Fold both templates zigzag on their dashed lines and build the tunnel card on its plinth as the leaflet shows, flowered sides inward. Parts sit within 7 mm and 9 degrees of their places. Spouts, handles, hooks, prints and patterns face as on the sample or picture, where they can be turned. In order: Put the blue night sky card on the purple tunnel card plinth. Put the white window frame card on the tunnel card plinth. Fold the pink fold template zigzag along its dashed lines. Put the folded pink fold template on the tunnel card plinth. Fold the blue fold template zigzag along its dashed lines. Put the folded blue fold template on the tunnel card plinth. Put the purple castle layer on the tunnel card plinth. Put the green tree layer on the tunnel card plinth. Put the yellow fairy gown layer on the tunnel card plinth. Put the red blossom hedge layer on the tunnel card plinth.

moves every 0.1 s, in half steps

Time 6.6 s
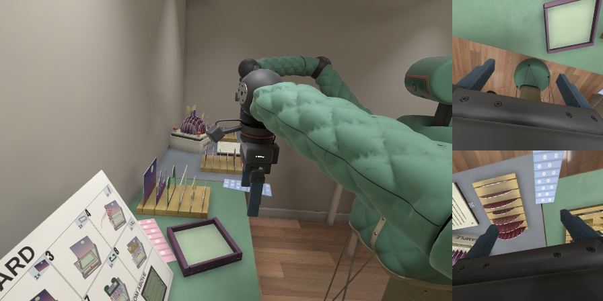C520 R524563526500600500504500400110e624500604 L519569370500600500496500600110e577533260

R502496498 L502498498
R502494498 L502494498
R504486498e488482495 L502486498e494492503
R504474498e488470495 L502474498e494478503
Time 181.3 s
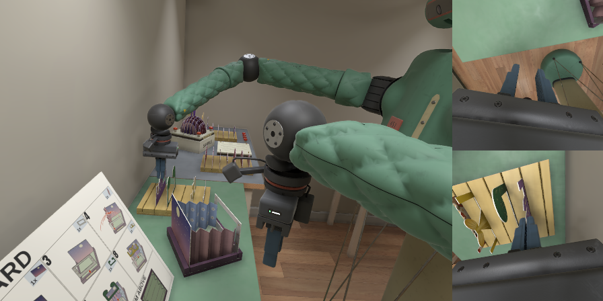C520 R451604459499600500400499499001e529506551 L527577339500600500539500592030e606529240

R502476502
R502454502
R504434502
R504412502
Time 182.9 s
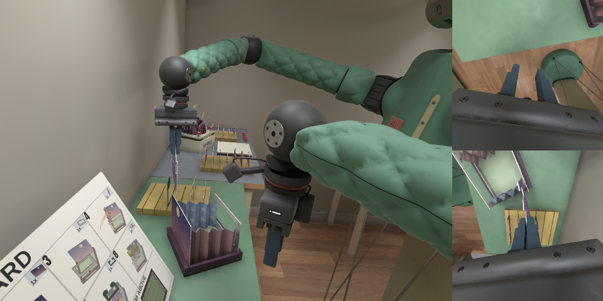C520 R471566420502600494404500471001e526488537 L527577339500600500539500592030e606529240

R551492411494482499500
R551496415496482500500
R548504420496482498500
R539516434496486500500e478520439
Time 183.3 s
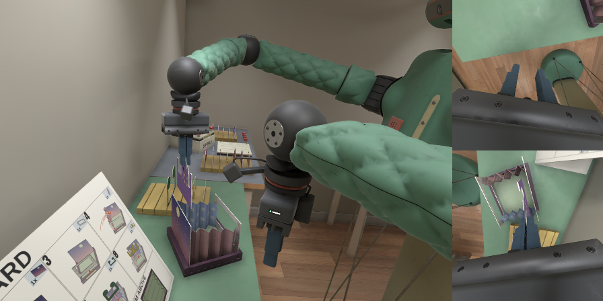C520 R481567402503600492409500459001e522489526 L527577339500600500539500592030e606529240

R529526451496488500500e483522454
R519526470
R511518487
R506508497498498500500
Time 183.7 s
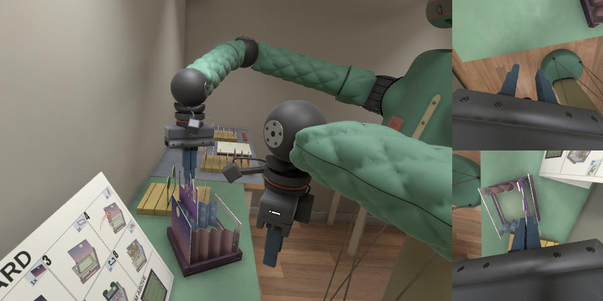C520 R484572396504600491410499456001e520491520 L527577339500600500539500592030e605529241

hold
R502496502500500500500
hold
hold
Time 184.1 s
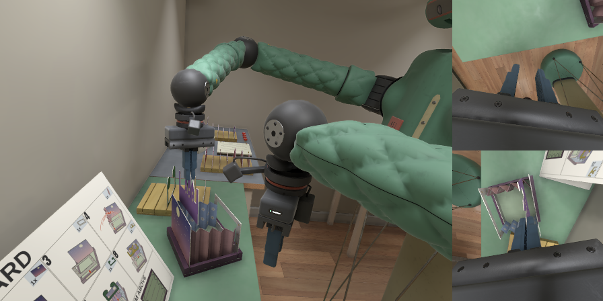C520 R484572396504599491411499455001e519491520 L528577339500600500539500592030e606529240

R502502502
R500510504500502500500
R497518508
R497522510502502500500
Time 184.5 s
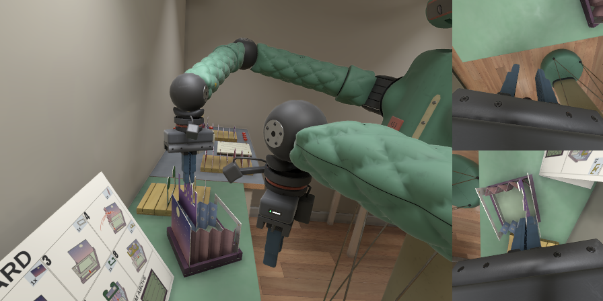C520 R483575397504600491410500456001e519493520 L527577339500600500539500592030e605529240

R499528506506502503500
R504532496507500507500
R509540491509500509500
R511548493509500511500
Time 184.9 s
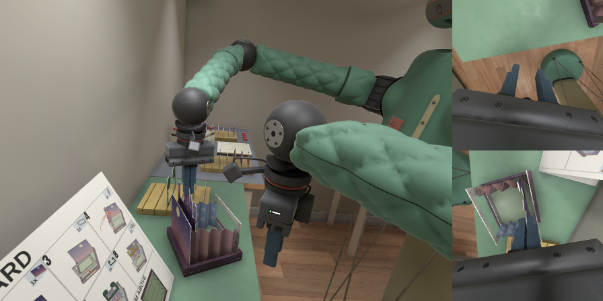C520 R484583396500600497410498456001e518494516 L527577339500600500539500592030e606529240

R508560497507500507500
R504570502e489538473
R500572504e490542479
R502566502
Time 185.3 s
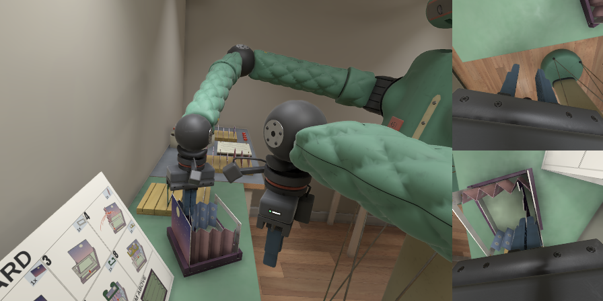C520 R484599395498600499410498456001e516499512 L527577339500600500539500592030e605529241

R502540502
R504522502
hold
hold
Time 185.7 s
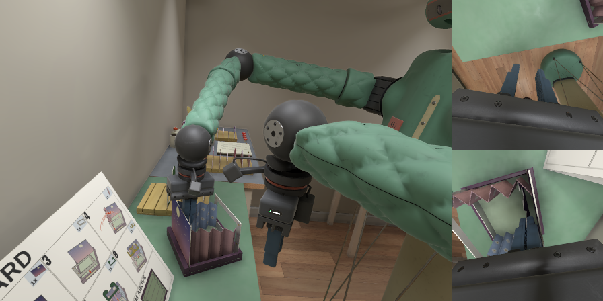C520 R484603395498600499410498456001e516503511 L528577339500600500539500592030e606529240

R502496502
hold
R502498502500500500512
R504496502
R506496503
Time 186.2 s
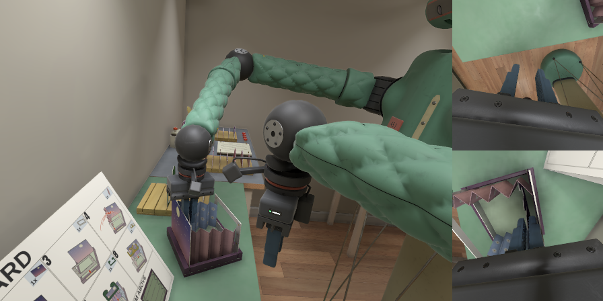C520 R484603395498600499410498456007e516503511 L527577339500600500539500592030e605529240

R506488503
R504478502
R504456502
R504436504500500500509
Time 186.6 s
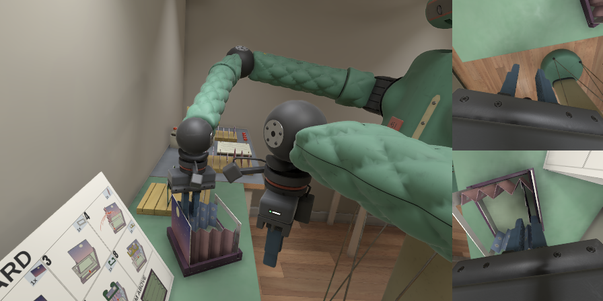C520 R485597396498600499410497456022e516501512 L527577339500600500539500592030e605529240

R503418508
R501412514500502500500e509460511
R495426526498504500500
R490446541500506500500
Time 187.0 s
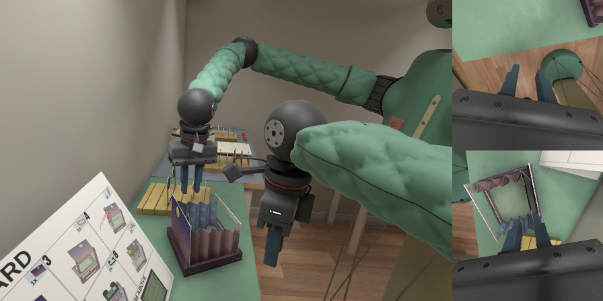C520 R484581399497600499409497458022e519491517 L528577339500600500539500592030e605529240

R484472563500510500500
R476492576500512500500
R473510588500514498500
R470518595500516498500e514518558
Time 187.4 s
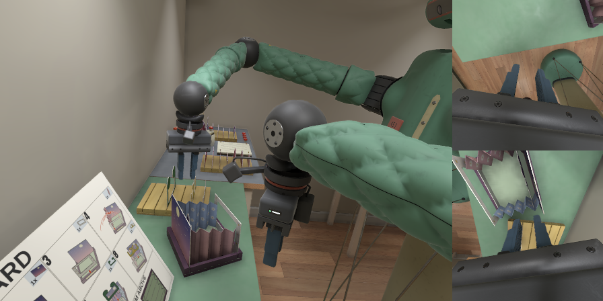C520 R479581416498600499406498467022e522491529 L527577339500600500539500592030e605529241

R470524599500516500500e516518558
R470522597500516500500e516522556
R470522595500516500500e517528554
R468522599500516500500e519524552
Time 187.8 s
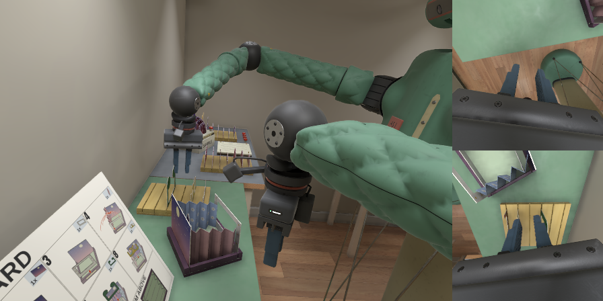C520 R473586434498600499403498477022e527494544 L528577339500600500539500592030e606529240

R468522597500514498500e517524546
R468522597500516498500e518524544
R470524599500516500500e520524544
R470522597500516500500e518526540
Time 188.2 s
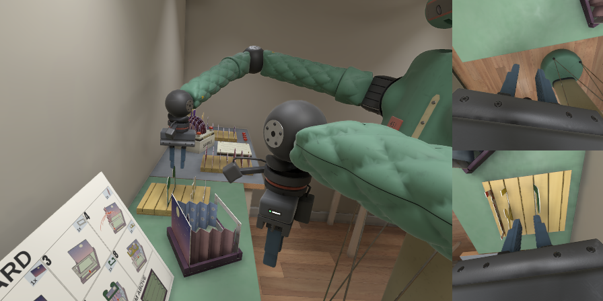C520 R466591454499600499401499488022e533497556 L527577339500600500539500592030e606529240

R471520591500514500500e517522534
R473518584500514500500
R482514562500510500500
R490508539502506500500
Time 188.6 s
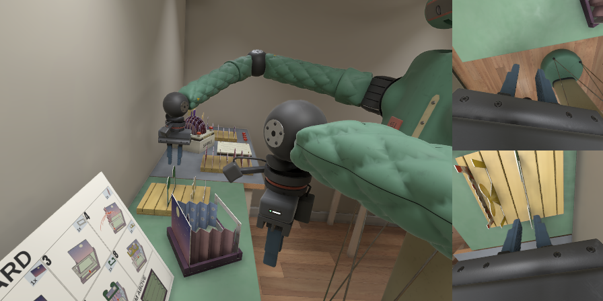C520 R460596472500600499400500498022e538500565 L527577339500600500539500592030e606529240

R496502520
hold
hold
hold
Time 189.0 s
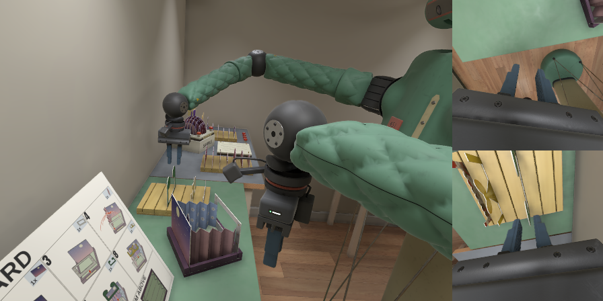C520 R459596474499600500400499499022e538500565 L527577339500600500539500592030e606529240

R502506502
R502516502
R502528502
R502532502
